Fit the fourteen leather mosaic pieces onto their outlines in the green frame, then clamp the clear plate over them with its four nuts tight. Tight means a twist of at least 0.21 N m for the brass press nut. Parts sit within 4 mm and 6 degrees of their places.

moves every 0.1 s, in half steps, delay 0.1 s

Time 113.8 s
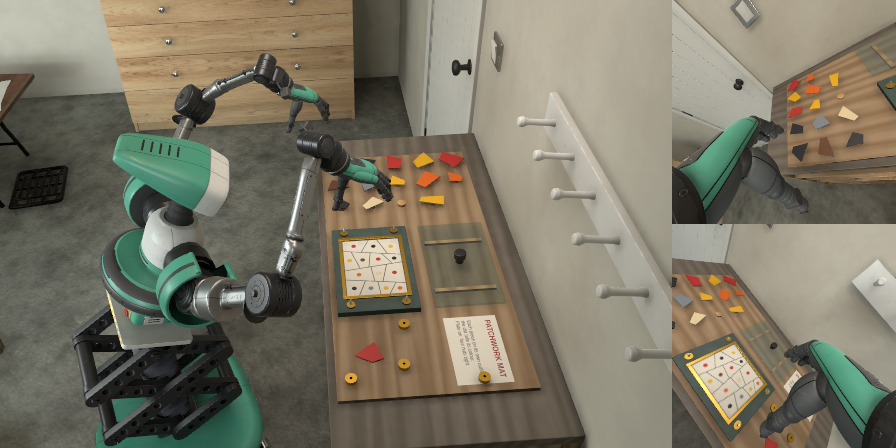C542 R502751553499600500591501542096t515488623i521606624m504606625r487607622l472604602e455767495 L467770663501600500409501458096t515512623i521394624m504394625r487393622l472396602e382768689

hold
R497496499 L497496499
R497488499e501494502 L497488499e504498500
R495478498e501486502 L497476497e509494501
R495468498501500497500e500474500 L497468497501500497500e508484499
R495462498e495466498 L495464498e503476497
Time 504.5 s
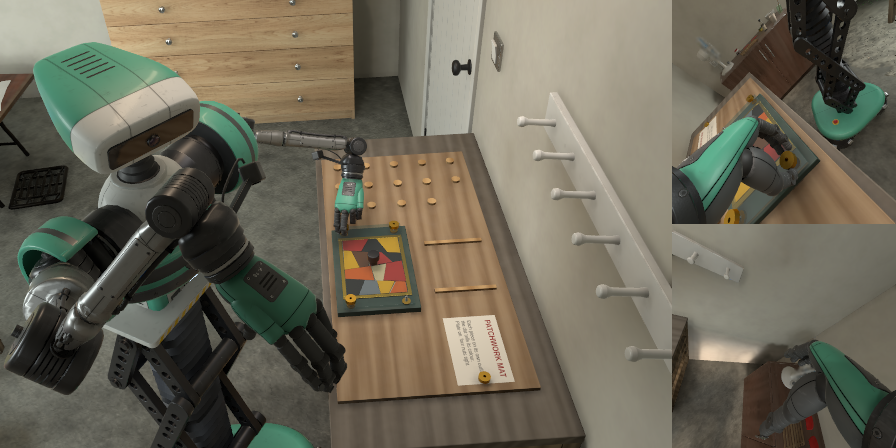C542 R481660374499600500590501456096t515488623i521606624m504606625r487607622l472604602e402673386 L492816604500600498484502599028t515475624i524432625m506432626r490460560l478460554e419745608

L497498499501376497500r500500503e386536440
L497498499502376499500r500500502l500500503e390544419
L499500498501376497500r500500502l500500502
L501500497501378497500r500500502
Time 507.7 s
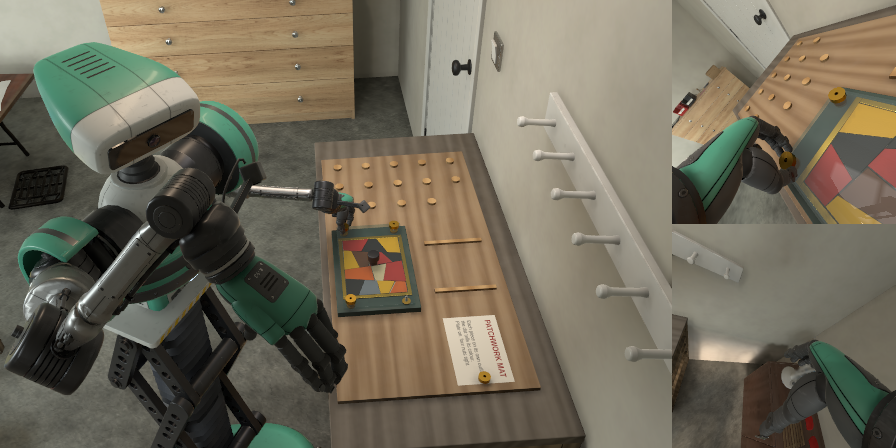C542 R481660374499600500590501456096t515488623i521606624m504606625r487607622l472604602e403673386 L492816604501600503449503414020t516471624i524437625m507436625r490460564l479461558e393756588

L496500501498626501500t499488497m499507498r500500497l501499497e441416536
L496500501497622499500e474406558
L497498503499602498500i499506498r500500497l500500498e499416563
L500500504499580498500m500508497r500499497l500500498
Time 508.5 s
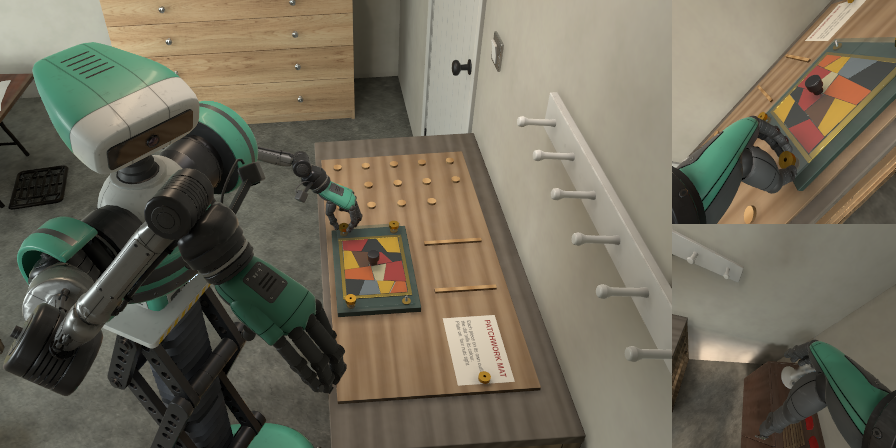C542 R481660374499600500590501456096t515488623i521606624m504606625r487607622l472604602e402673386 L492816604503600499404503529019t516471624i524437625m506436625r490459558l479460552e391737602

L502498506499586498500e545570482
L501498504499602498500e573574488
L503498503498618501500r499499499l500499499e600542518
L505500502498624501500
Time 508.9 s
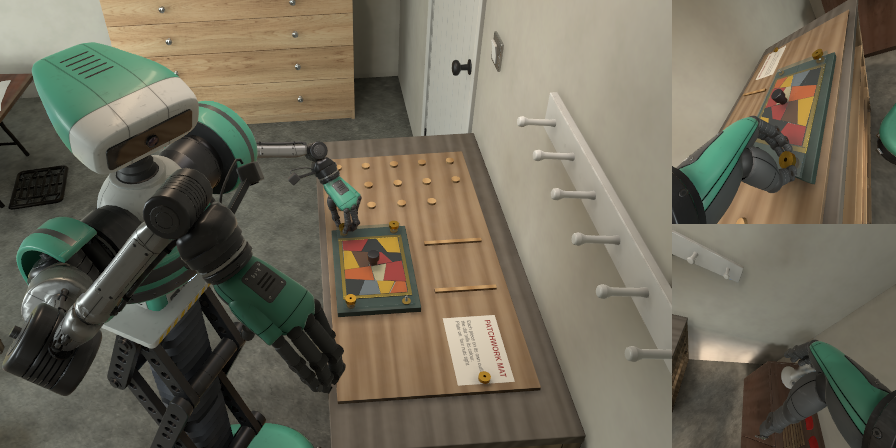C542 R480660374499600500590501456096t515488623i521606624m504606625r487607622l472604602e402673386 L492816604502600497455504589019t516471624i524437625m506436626r490458556l478458551e404749601

L505498502498624501500
L505498502498624501500
L506498500499626503500e620452540
L506498500501626502500
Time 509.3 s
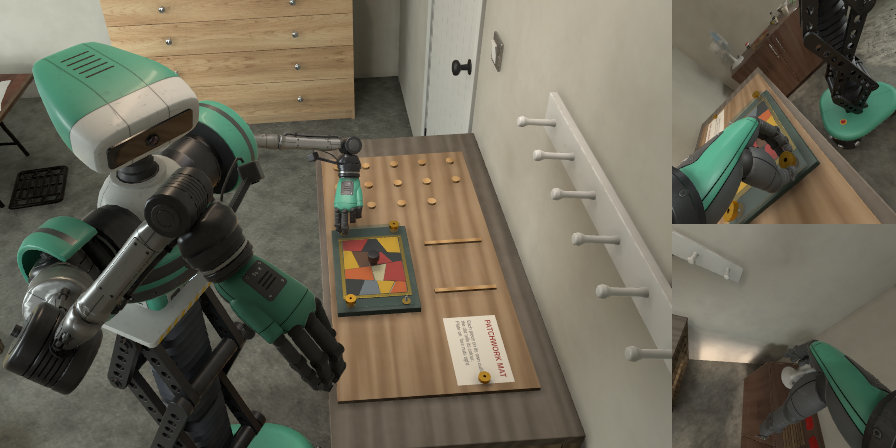C542 R480660374499600500590501456096t515488623i521606624m504606625r487607622l472604602e402673386 L492816604500600496529504596019t516471625i524437625m506436625r490457556l478458551e428742610

L506498500501626502500
L506498498499624503500
L506498498499624503500e574448507
L504498499498624501500t497488496r500499500e566432510
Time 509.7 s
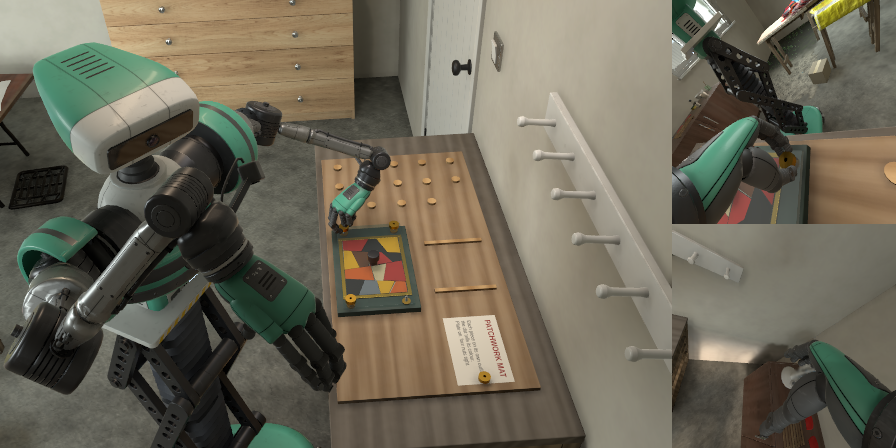C542 R481660374499600500590501456096t515488623i521606624m504606625r487607622l472604602e403673387 L492816604497600499592503538019t516471624i524437625m506436626r490457556l478458551e445733613

L501498497498610501500
L500498496499568503500
hold
hold
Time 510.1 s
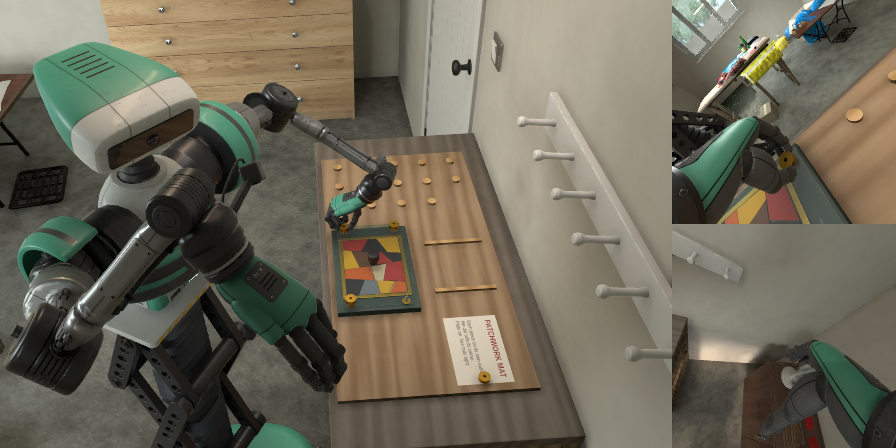C542 R481660374499600500590501456096t515488623i521606624m504606625r487607622l472604602e402673386 L492816605496600501599504487019t515471624i524437625m506436626r490457556l478458551e451726614

L500498500
hold
L499498498
hold
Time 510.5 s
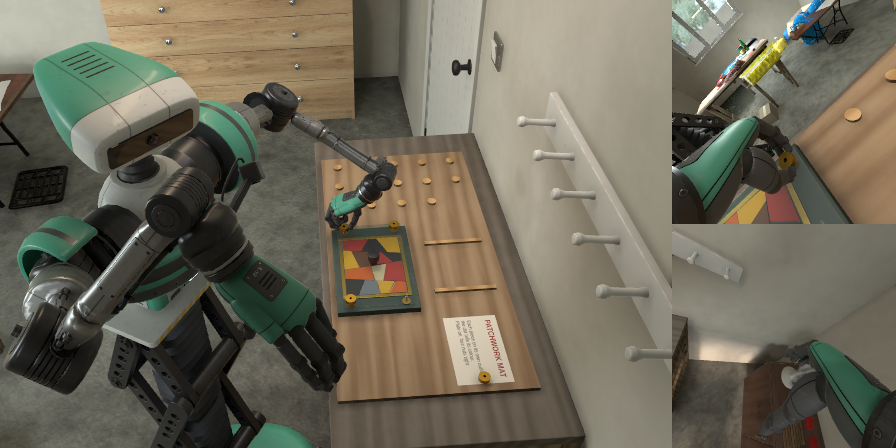C542 R481660374499600500590501456096t515488623i521606624m504606625r487607622l472604602e402673386 L492816605496600500599504488019t515471624i523438625m506436626r490457556l478458551e451726613

hold
L499498498500492500500t499494499i500502500m500503499
L499498498500476500500t501500500i500500501m500501500
L501498497501436497500t500501500i500499500m500499500
L501498497501400497500t500501500i500498500m500498500
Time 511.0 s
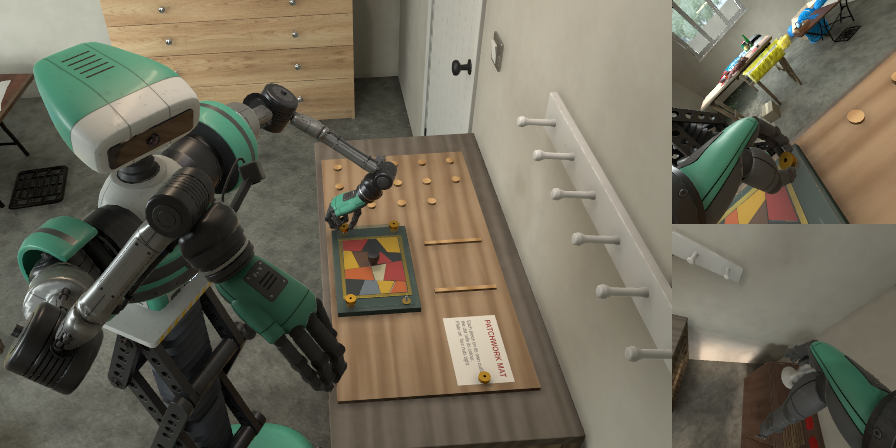C542 R481660374499600500590501456096t515488623i521606624m504606625r487607622l472604602e402673386 L492816604496600500600504508022t515472624i524436626m507434626r490457556l478458551e449728613

L500500500500380500500t500502499i500498499m500498499
L501500502500376500500e436538497
L498500501500376500500t500502500i499499499m500499500
L496500501502376499500t500500501
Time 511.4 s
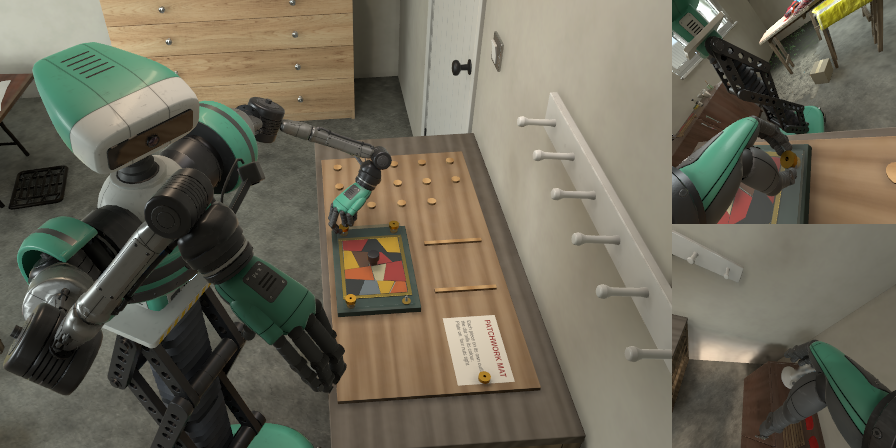C542 R481660374499600500590501456096t515488623i521606624m504606625r487607622l472604602e402673386 L493816604497600497566504575026t514474624i524434625m507433625r490457556l478458551e437737613

L496500501502376499500e393532485
L498500501501376497500m500499500
L497500499501376497500i500499501r500501502l500501501e379546450
L497500499501376497500e377552431
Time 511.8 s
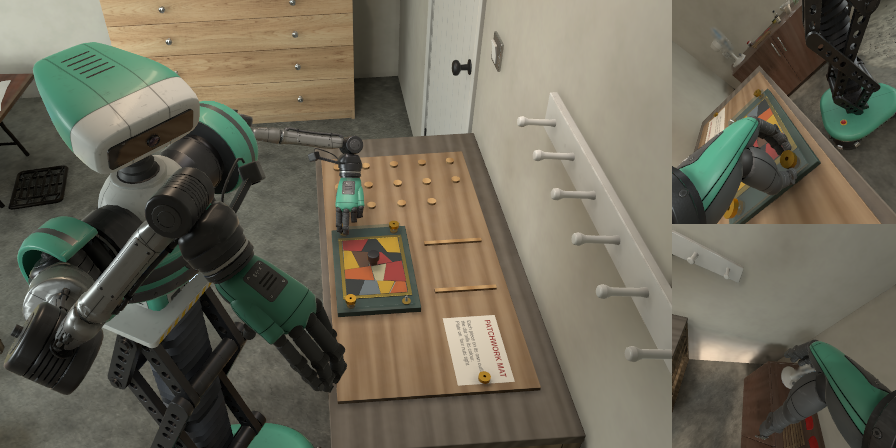C542 R481660374499600500590501456096t515488623i521606624m504606625r487607622l472604602e402673386 L492816605501600496473504596027t514474625i523433625m507432626r490457556l478458551e413744607

L499498498502376499500l500501501e387554412
L499500498502376499500r500500502l501501505
L500500496502378499500i501500500r500503504l501501505
L500500496501382497500
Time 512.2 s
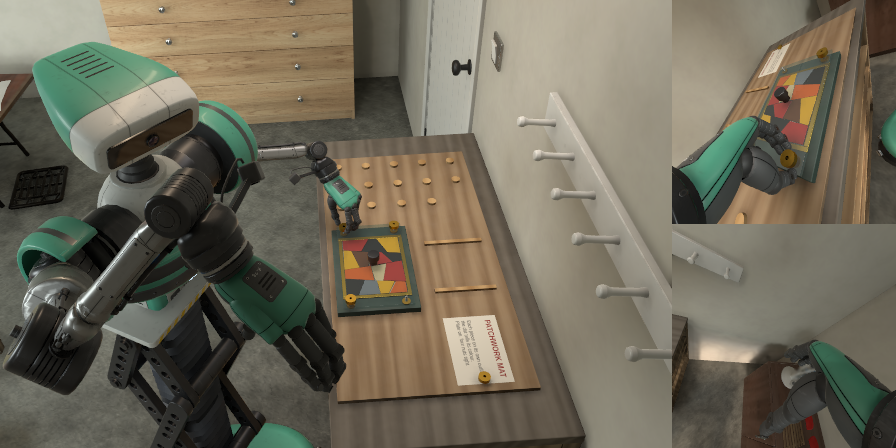C542 R481660374499600500590501456096t515488623i521606624m504606625r487607622l472604602e402673386 L491816605503600498408503540028t514474625i523432626m507431626r490459560l478460555e392752591

L502498495503388497500r500501503
L504498494501392497500l500500501e483556388
L504500494502394499500e504552402
L504500494503392501500r500499501e520544425
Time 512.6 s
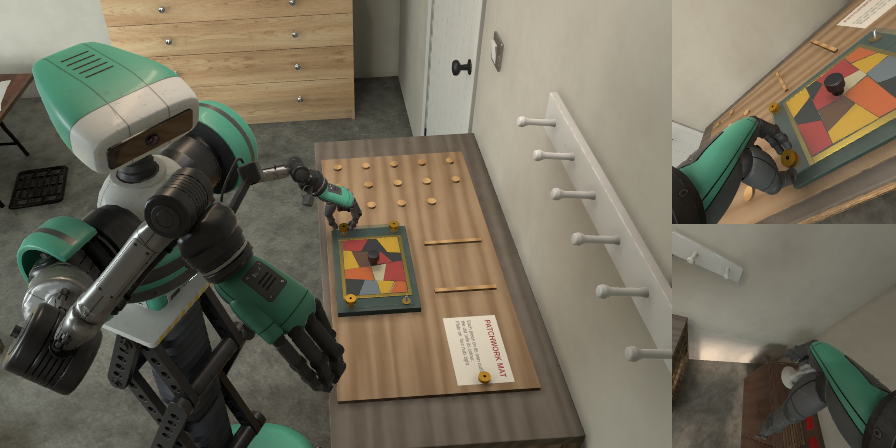C542 R480660374499600500590501456096t515488623i521606624m504606625r487607622l472604602e402673386 L491816605504600500404504472027t514474625i524432626m507431626r490460562l478460557e387762570

L507498495503386501500r500500502l501501501e537540453
L507498495503380501500r500500502l501500501e557538486
L506500498503378501500m500501500r500500502l501500501e577536521
L506498500503376501500l500500501e597530549
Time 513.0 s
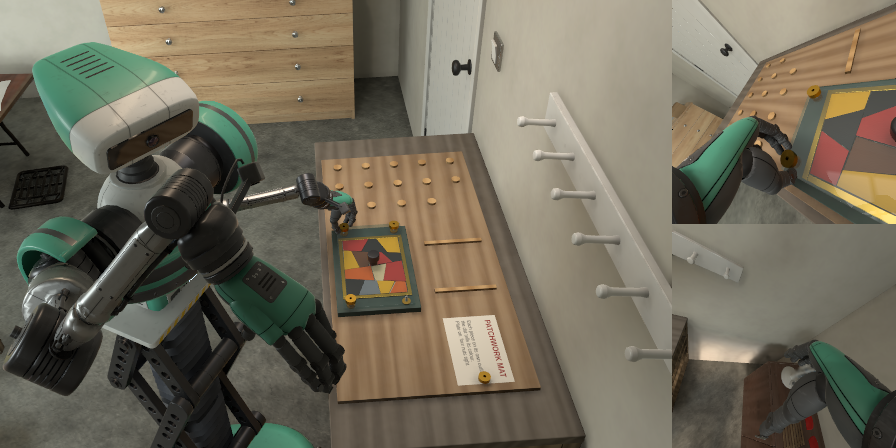C542 R480660374499600500590501456096t515488623i521606624m504606625r487607622l472604602e402673386 L491817604502600502465502406027t514474625i524432626m507431626r490460565l479460558e397769565

L504498500504392500500r500500501e597520554
L504494500505438502500
Lr500500501l500500501
hold
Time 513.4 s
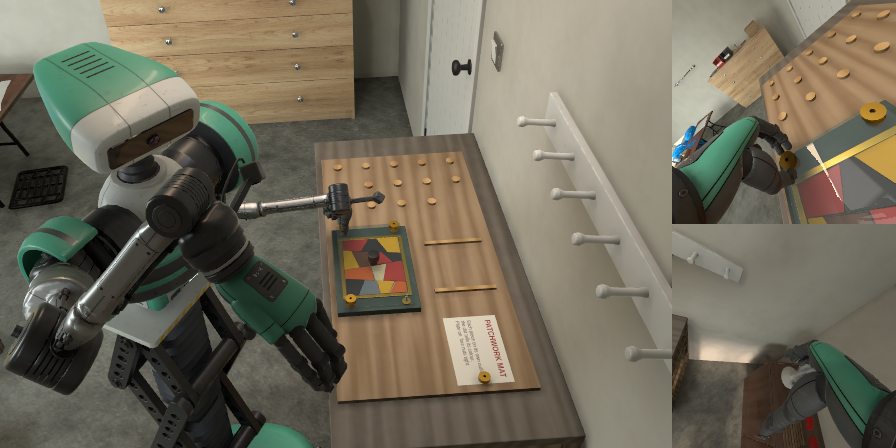C542 R481660374499600500590501456096t515488623i521606624m504606625r487607622l472604602e402673386 L492816604500600504514504401027t514474625i524432626m507432626r490460565l478461559e409772571

hold
hold
L500500500500502500500t501497500i500503500m500502500e498494516
L500502500500506500500t501494500i500506500m500506500e491488527
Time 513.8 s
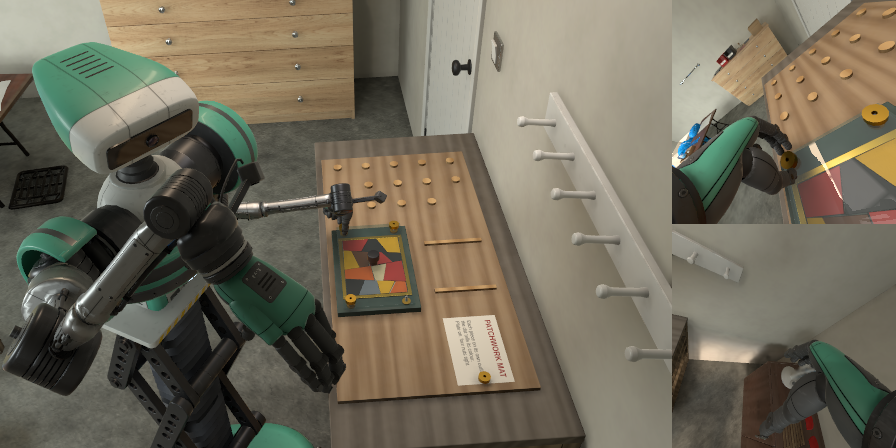C542 R480660374499600500590501456096t515488623i521606624m504606625r487607622l472604602e402673386 L492816604500600504513504401027t514474625i524432626m507432626r490460566l478461560e409771572

L500500500500516500500e483478539
L498500501498532501500t500500499i499506500m500501500e470466549
L498500501498566501500t500495498i499502499m500503498e439440563
L498502501498600501500t500489497i499504498m500505497r500500498l501500498
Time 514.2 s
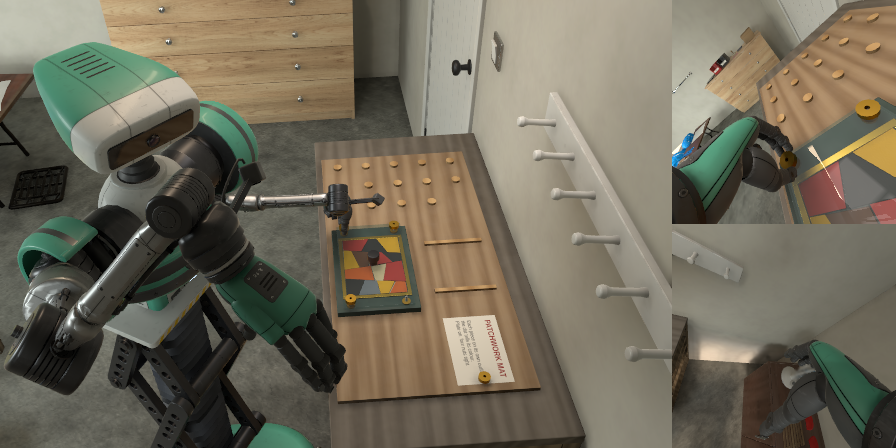C542 R481660374499600500590501456096t515488623i521606624m504606625r487607622l472604602e402673386 L492816604500600504497504400022t516473625i524437626m507435626r490460566l478461560e403764583

L497500497498620501500t500484496i499505498m499507497r500500497e410402560
L496500500498626501500i499506498r500500497l501500497e419418528
L496500500498626501500t499486496r500500497e438430518
L496500501499622498500t499488497i499507498r500500497l501500498e471414551
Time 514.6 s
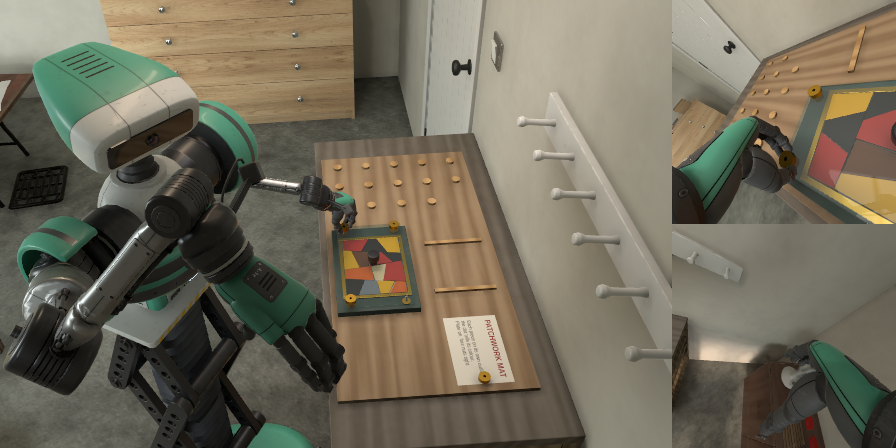C542 R480660374499600500590501456096t515488623i521606624m504606625r487607622l472604602e402673386 L492817604502600502417502444019t516469624i524436625m506435625r490460563l479461557e387747591

L499500503499602496500t498489497m500508497r500500497l501500498e500416565
L500500504499580498500
L500498504499568498500r500500497l500500498
L500500504500570500500e520496518
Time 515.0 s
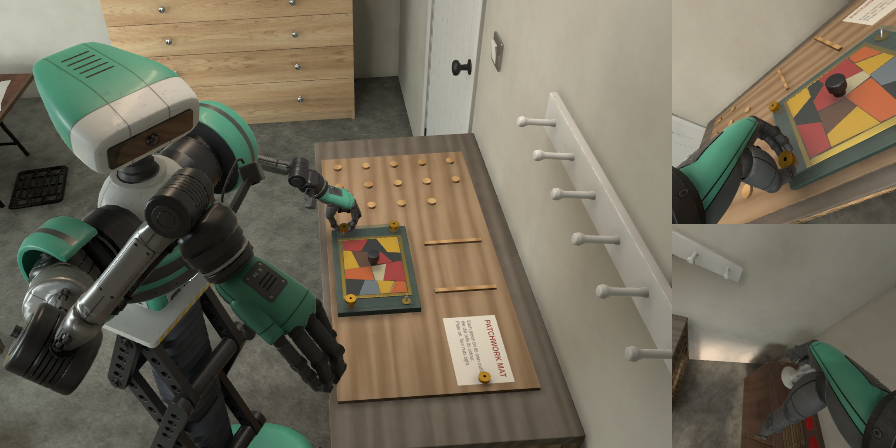C542 R481660374499600500590501456096t515488623i521606624m504606625r487607622l472604602e402673386 L492817604503600500400503498019t515470624i524437625m506435625r490460560l479461555e389735601

L500500504500574500500r500499497l500500498e526520507
L502498506497578499500e531548492
L502498506497586499500e545570482
L504498505497602499500t499488496r499499499l500499499e573576488
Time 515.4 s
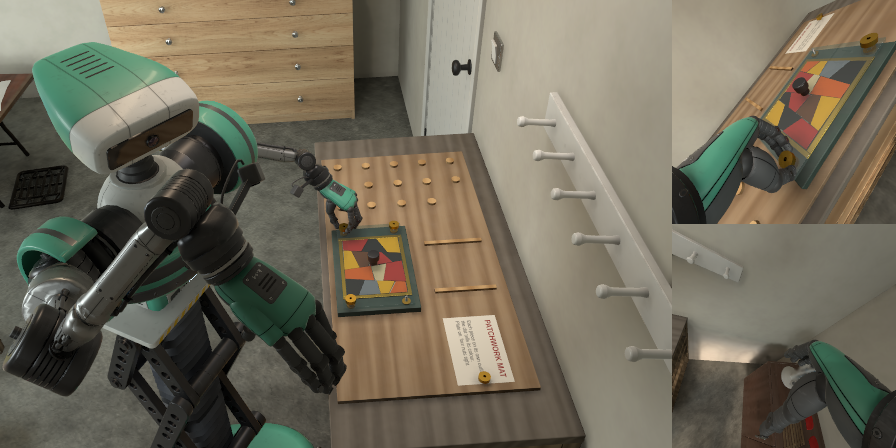C542 R481660374499600500590501456096t515488623i521606624m504606625r487607622l472604602e402673386 L491817604503600498412504548019t516470624i524437625m506435625r490459557l479461552e395743601

L503498503500616500500
L503498503498624501500
L505498502498626501500t498487497m500507498r500498499l500499499
L505498502498626501500
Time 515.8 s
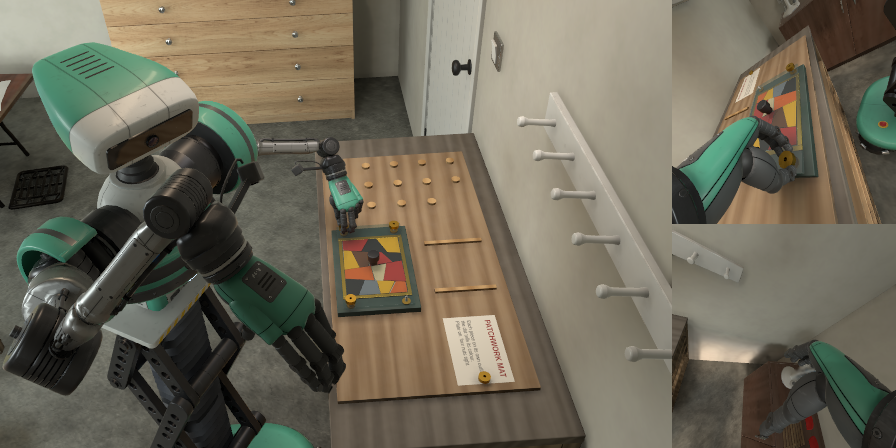C542 R481660374499600500590501456096t515488623i521606624m504606625r487607622l472604602e402673386 L492817604501600496486504599019t515470624i524437625m506436625r490458556l478459551e416746607

L504498500500626500500e617460533
L504498500501624502500
L504498499501624502500
L504498499499624503500
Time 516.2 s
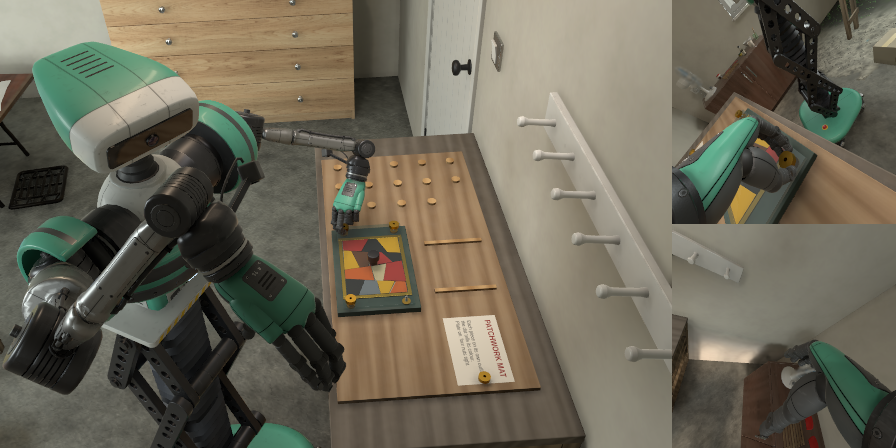C542 R480660374499600500590501456096t515488623i521606624m504606625r487607622l472604602e402673386 L492817605498600497559503581019t515470625i524437625m506436625r490457556l478459551e437738612

L504498499499626503500e572452508
L502498499499626503500e567432512
L499498498499610503500
L499498498499566503500
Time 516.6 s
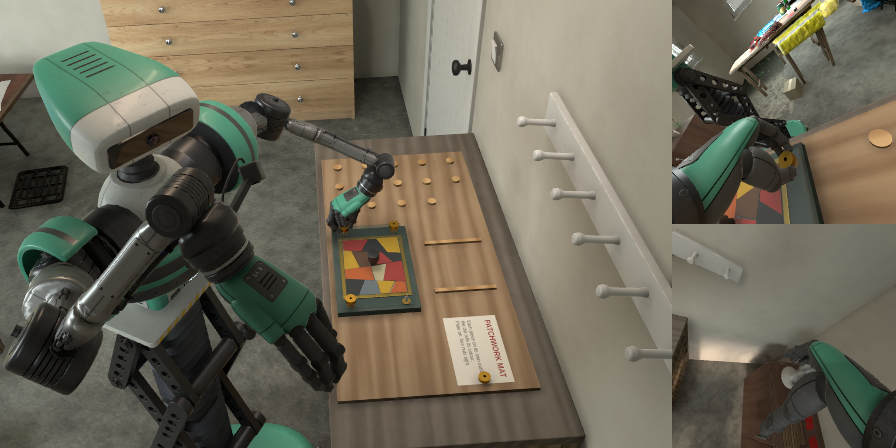C542 R481660374499600500590501456096t515488623i521606624m504606625r487607622l472604602e402673386 L492817605496600500600504498019t515471625i524437625m506436626r490457556l478459551e450727613

L499498498500524500500
hold
hold
L499498498500490500500t499491498i499504499m500505499
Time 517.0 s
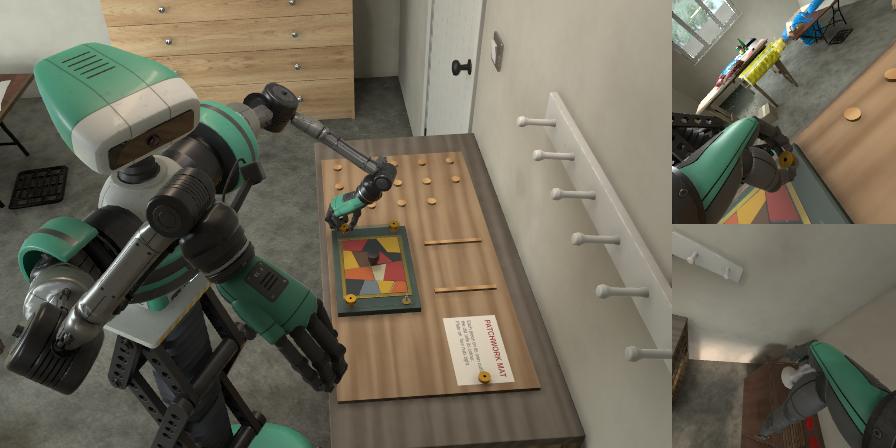C542 R481660374499600500590501456096t515488623i521606624m504606625r487607622l472604602e403673387 L492817605496600501599504487019t515471625i524437625m506436626r490457556l478459551e451726614

L499498498500476500500t500498500i500501500m500501500
L500498500500436500500t500501500i500499500m500499500e484518498
L500500500500398500500i500498500m500499500
L500500500500380500500t501502500i500498500m500498500
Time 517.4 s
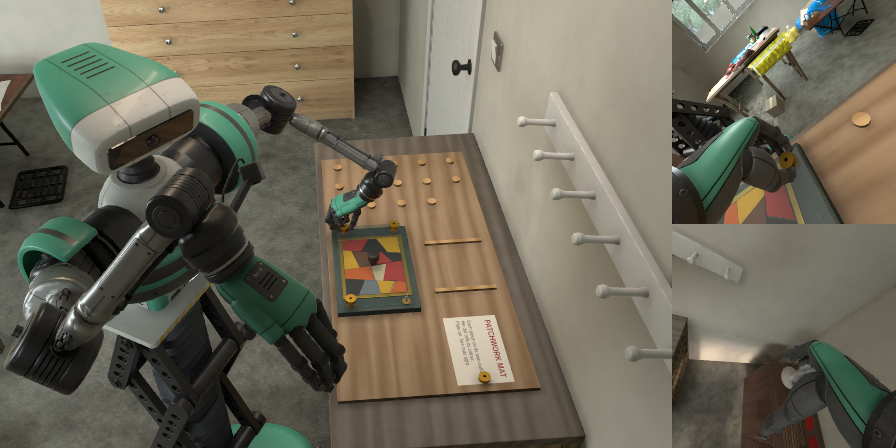C542 R481660374499600500590501456096t515488623i521606624m504606625r487607622l472604602e402673386 L492816604496600499596504529023t514472625i524435626m506433626r490457556l478459551e448730613

L500502500500376500500t501502500i500498500
L498500501502376499500t501503500i500498500e418536499
L496500501502376499500i500498499m500499499
L496500501502376499500
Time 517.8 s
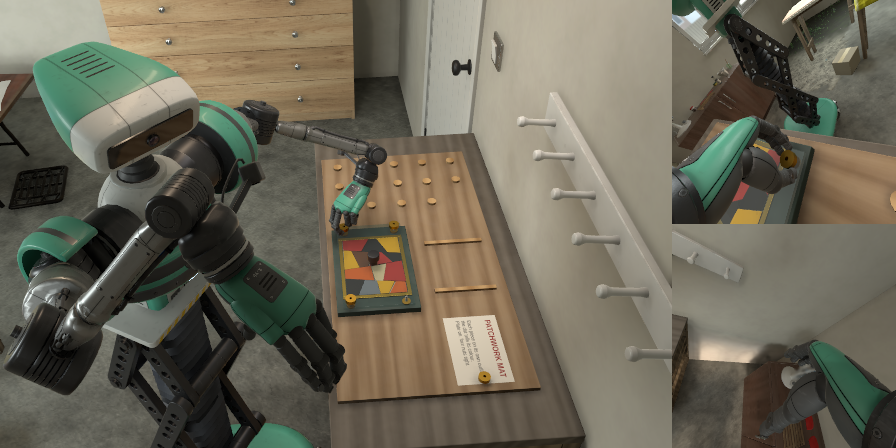C542 R481660374499600500590501456096t515488623i521606624m504606625r487607622l472604602e402673386 L492817604498600496548504587027t515475625i524433626m506432626r490457556l478459551e432738613

L498498501501376497500i500499500r500502502l500501501
L497498499501376497500t500499500r500501504l500501503e377544452
L497498499501376497500r500503504l501503504e378554428
L497500499502376499500i499500500r500501506l501501505e388554414
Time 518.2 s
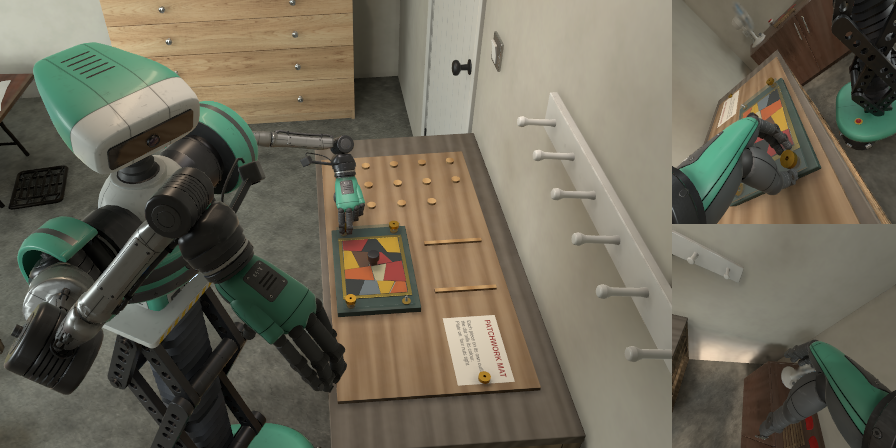C542 R481660374499600500590501456096t515488623i521606624m504606625r487607622l472604602e402673386 L492816605502600496452504588028t515475625i524432625m506432625r490459559l478460554e407747604

L499500496502376499500
L500500496502376499500r500500504l500500502
L502498495503378497500l500500502e431536398
L504498494503384497500i500501500r500500502
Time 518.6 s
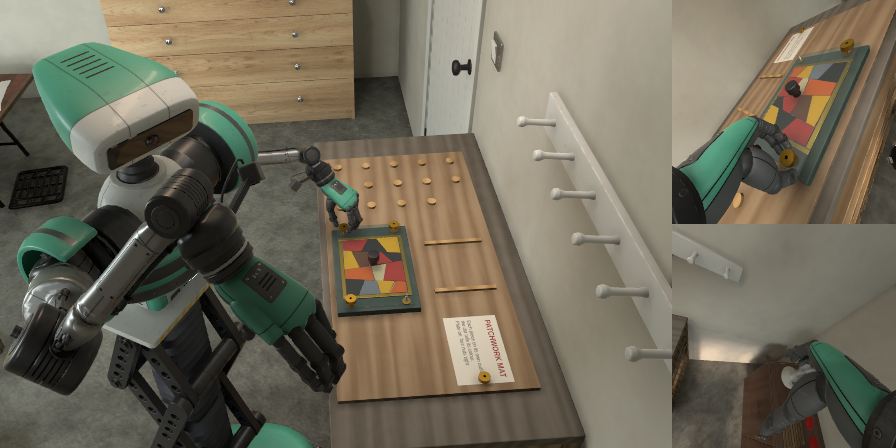C542 R481660374499600500590501456096t515488623i521606624m504606625r487607622l472604602e402673386 L491817605503600498404503529028t515475625i524431625m506432625r490460564l478461557e389754586

L504498494504390499500l501500502e487558382
L504500494502394499500e504548403
L505500496502392499500e522542426
L505500496503386501500e539540452
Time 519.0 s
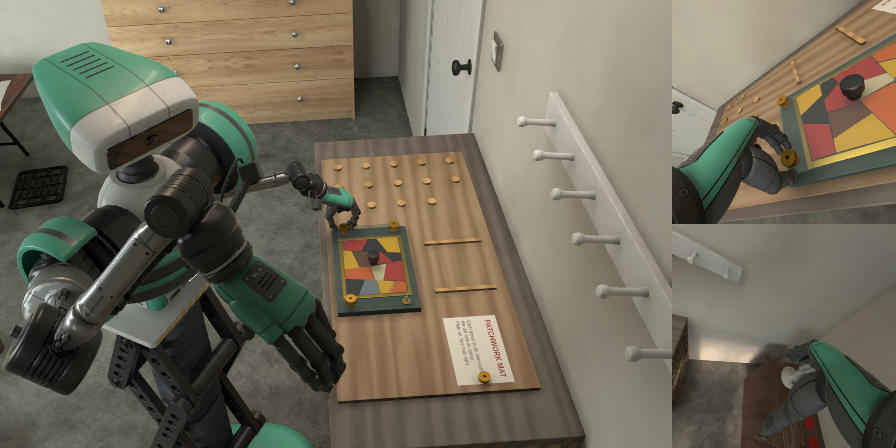C542 R481660374499600500590501456096t515488623i521606624m504606625r487607622l472604602e402673386 L491817604503600500417503444028t515475625i524432625m506432625r490460566l479461559e388764566

L507496497504380500500e559538487
L507496497504376500500e578534523
L506496500504376500500e598530551
L504494500504398500500e593520553
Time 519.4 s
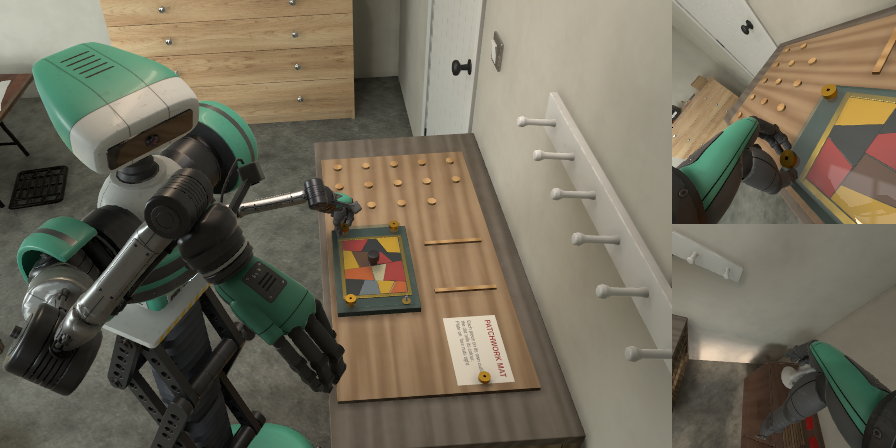C542 R481660374499600500590501456096t515488623i521606624m504606625r487607622l472604602e402673386 L492817604502600502489502401028t515475625i524432625m506432625r490460566l479461559e402771567

L504494500503444503500
L502496499501482504500
L502496499501498502500
hold
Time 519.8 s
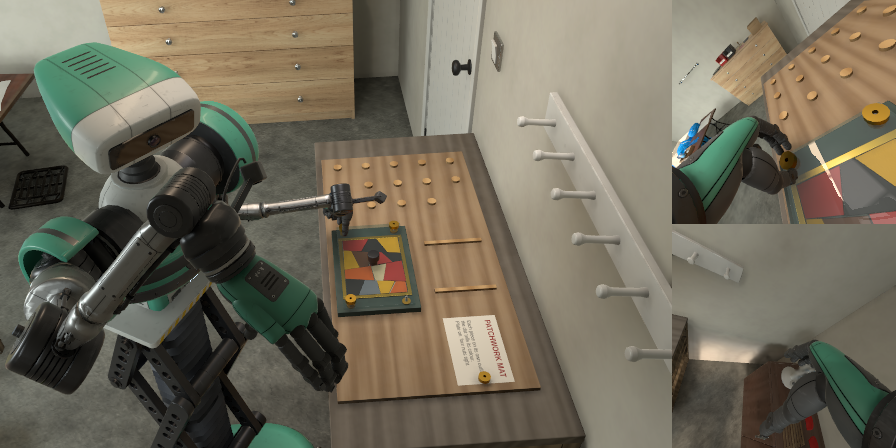C542 R481660374499600500590501456096t515488623i521606624m504606625r487607622l472604602e403673387 L492817604500600504514504401028t515475625i524432625m506432625r490460566l479461559e409772571

L502498499500502500500t500493499i500505500m500505500e500494511
L502500499500504500500e497490519
L501500502500510500500i500505500m500505500e490484528
L501498502500520500500t500498500i500501500m500501500e480476541
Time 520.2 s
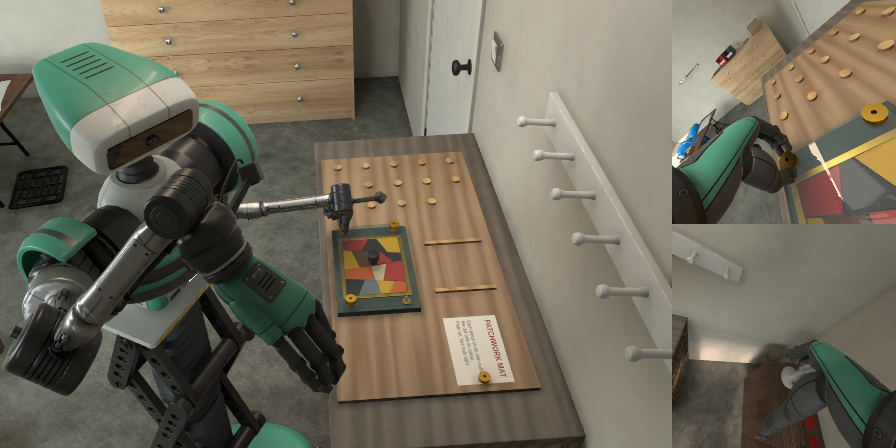C542 R481660374499600500590501456096t515488623i521606624m504606625r487607622l472604602e402673386 L492817604500600504511504401022t515472625i524436626m506435626r490460566l479461559e409771574

L498498501500544500500t501493498i500502499m500503498r500500499l500500499e458458556
L498500501498582501500t501487497i499504499m500505498r500500497l500500497
L498500501499612503500t500485496i499505498m500505498e412402581
L496500501498624501500t499487496r500500497l501499497e415398562
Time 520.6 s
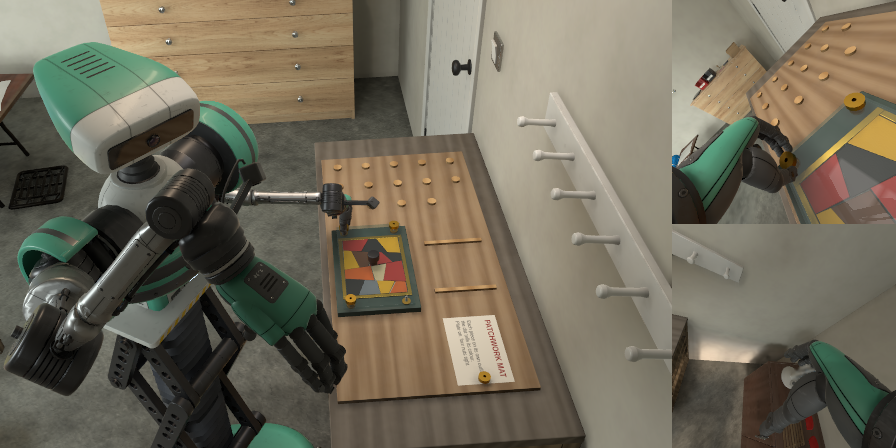C542 R481660374499600500590501456096t515488623i521606624m504606625r487607622l472604602e402673386 L492817604501600503471503404019t517471625i524437625m506436625r490460564l479461557e396758587

L496500501498624501500r500500497e428418531
L496500501497618499500t498488496m500505498l501499498e450430525
L499500503499610498500i499506499r500500497l500500498e481420551
L500498504499592498500e503426557
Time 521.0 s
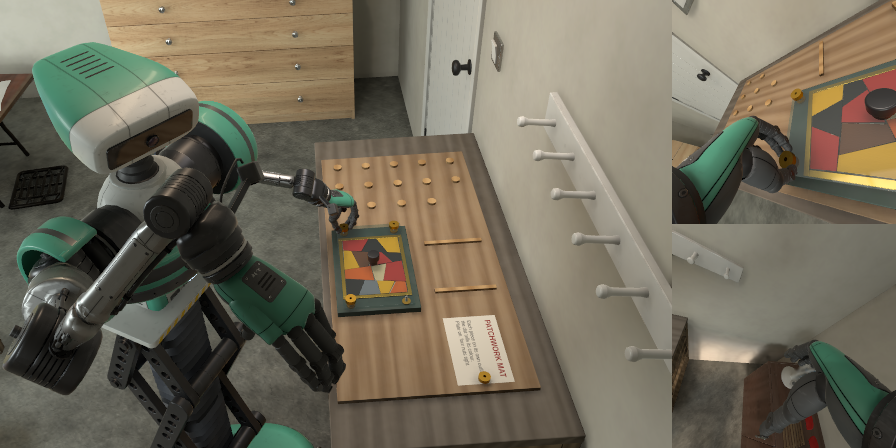C542 R480660374499600500590501456096t515488623i521606624m504606625r487607622l472604602e403673386 L492817604502600501409503459019t517470624i524436625m506435625r490460561l479460555e387742596

L500498504499576498500t498489497m500506498r500499497l500500498
L500500504499568498500
L500500504499570498500e522498517
L500500506500576500500r499499498l500499499e527526504
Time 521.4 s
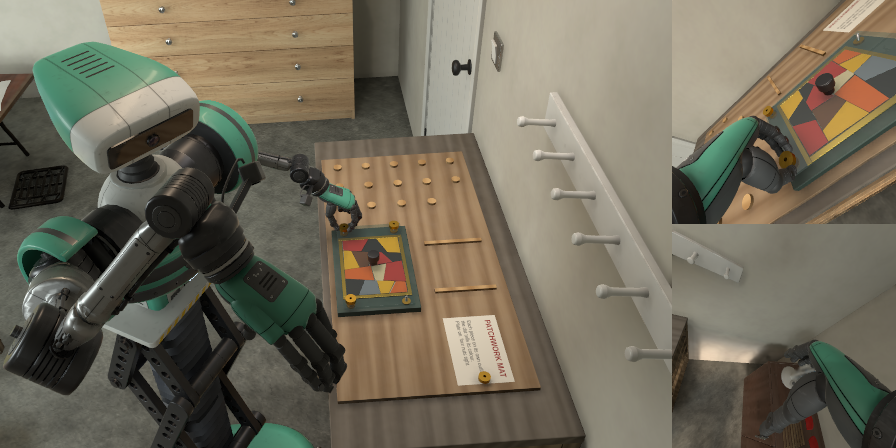C542 R481660374499600500590501456096t515488623i521606624m504606625r487607622l472604602e402673386 L492817604503600500401503512019t516470624i524437625m506435625r490459558l479460552e390735602

L502498506500580500500e535554490
L502498506499588498500e551574482
L502500506497606499500e579570494
L504500505498620501500
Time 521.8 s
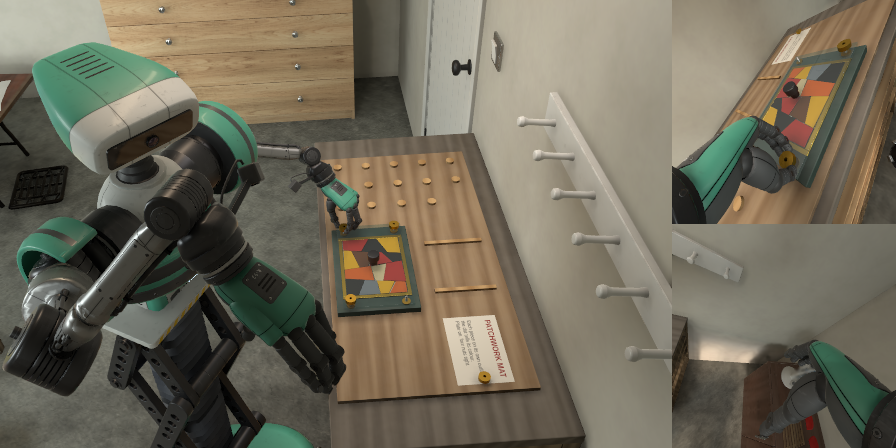C542 R480660374499600500590501456096t515488623i521606624m504606625r487607622l472604602e402673386 L491817604503600498424504565019t516470624i524437625m506435625r490458556l478459551e400748600

L506498504498624501500
L506498504498626501500
L505498502498626501500t497489497r500499499l500499499
L505498502500626500500e615456534
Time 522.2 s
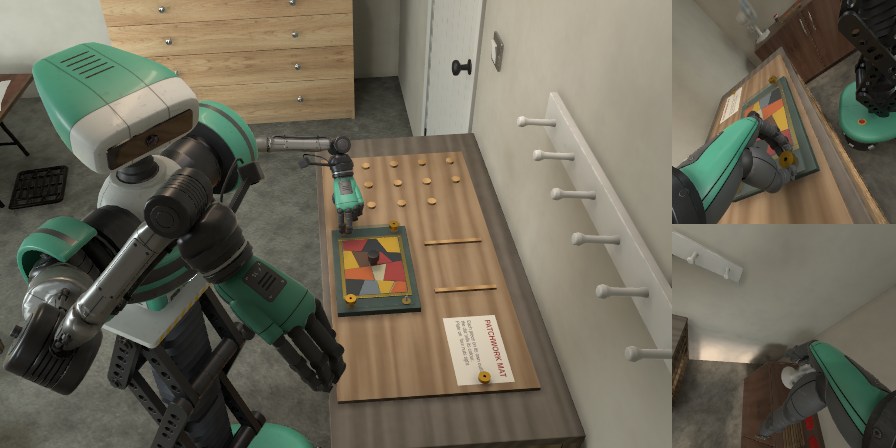C542 R480660374499600500590501456096t515488623i521606624m504606625r487607622l472604602e402673386 L492817605500600496512504599019t516470624i524437625m506435625r490458556l478459551e424744609

L504498500500624500500
L504498500500624500500
L504498500499626503500
L504498500499626503500e572446508
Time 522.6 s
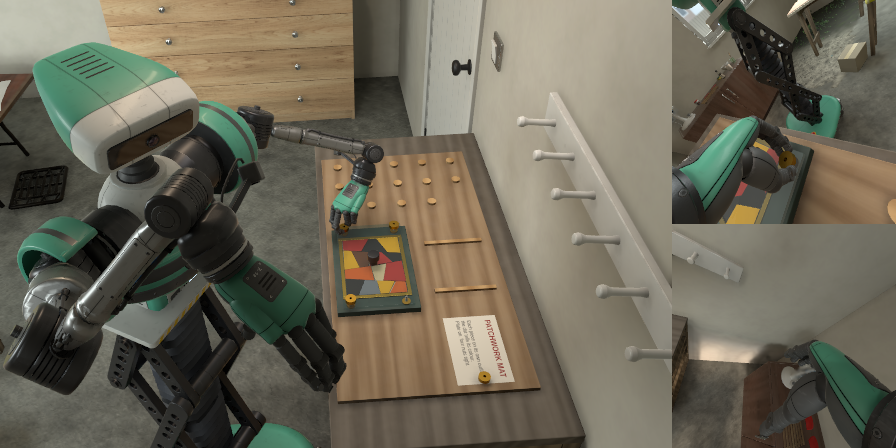C542 R481660374499600500590501456096t515488623i521606624m504606625r487607622l472604602e403673386 L492817605498600497578503563019t515470624i524437625m506435625r490457555l478458551e442736612

L504498499500626500500e565430511
L501498497498604501500
L499498498499558503500
hold
